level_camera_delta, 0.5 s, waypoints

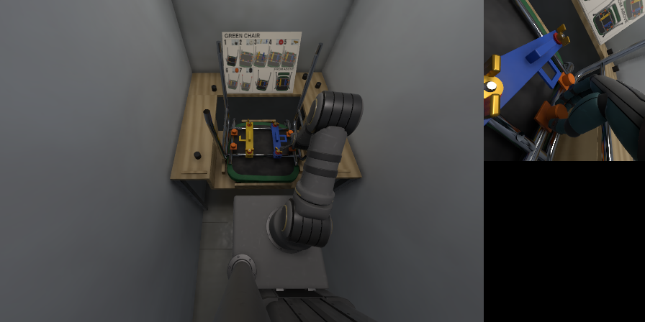R 276 725 483, 20 98 0, 8 -1 100, 19, tips 13 22 104, 20 53 106, 5 54 105. Base. Head 0 62. Camera 833, 0 88 47, 100 0 0

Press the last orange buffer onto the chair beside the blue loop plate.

R500506499499500504485t502515496i499491497m500495498 B500500500
